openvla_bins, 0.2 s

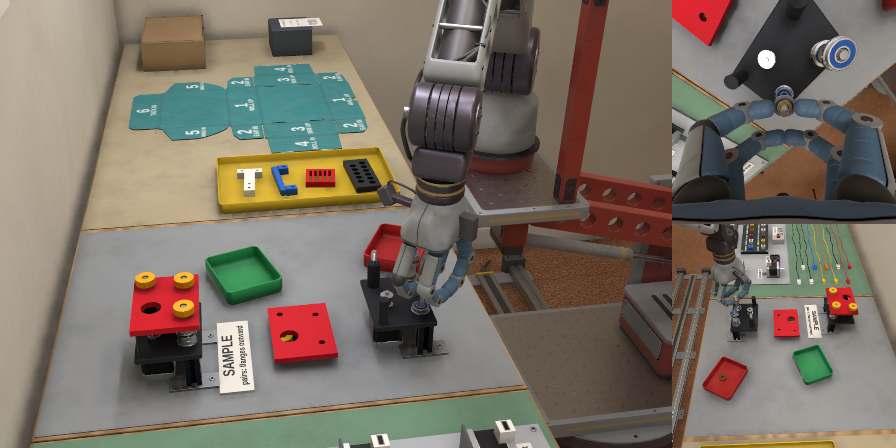R 127 92 1068, 0 86 51, 62 -40 68, 18, tips 18 -16 130, 18 18 131, -18 6 130, -18 -6 130. Camera 1502, 0 -87 -50

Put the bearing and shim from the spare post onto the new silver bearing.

128 137 134 128 128 128 6 128 128 128 128 128 128 128 128 128 128 128 128
